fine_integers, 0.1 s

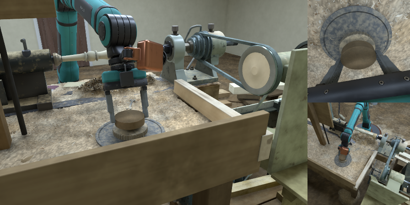R 959 117 51, 36 -2 -93, 7 100 0, 78. Camera 1513 -37 326, -86 35 -38, 38 92 -2
95868,11697,5149,1025,27713,-143,7815

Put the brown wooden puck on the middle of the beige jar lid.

95957,11680,3936,1060,27724,-162,6816
